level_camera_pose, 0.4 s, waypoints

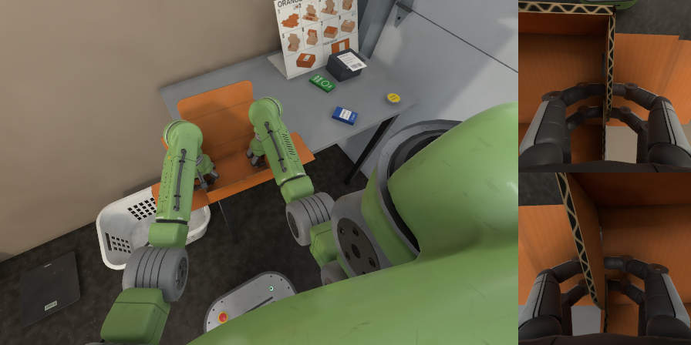R 16 719 474, -1 100 4, -91 1 -41, 0, tips 19 -8 127, 18 5 127, -18 6 128, -18 -7 128. L -191 705 378, -2 100 4, -91 0 -42, 0, tips 19 9 130, 18 -5 130, -18 -7 130, -18 7 130. Base. Camera 1516, 0 86 51, 100 0 0
R504680368499600504409501459000t500500500i500500500m500500500r500500500 L452676344498600504409500458000t500500500i500500500m500500500r500500500 B500500500

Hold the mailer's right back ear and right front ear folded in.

R504683368499600503409500459000t500513493i500481488m500479485r500522485 L452676345498600503409500458000t500502500i500499500m500499500r500501500
